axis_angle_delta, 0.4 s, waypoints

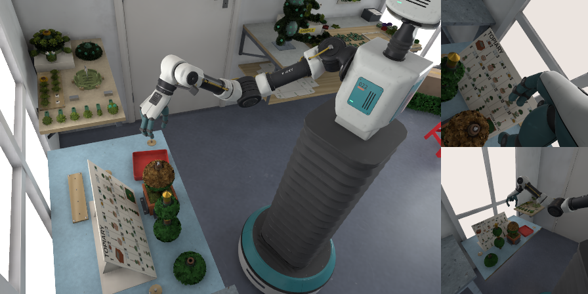R 589 -441 440, 0 0 -100, 98 17 0, 49, tips 15 15 124, 24 79 125, 6 79 125, -10 40 66, -22 39 60. Base. Camera 1036 241 1197, -53 -46 -71, -73 68 11

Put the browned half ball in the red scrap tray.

position: 0.0 0.1 -10.8; thumb: 0.0 0.0 0.0; middle: 0.0 0.0 0.0; ring: 0.0 0.0 0.0; little: 0.1 0.0 0.0
base: 0.0 0.0 0.0
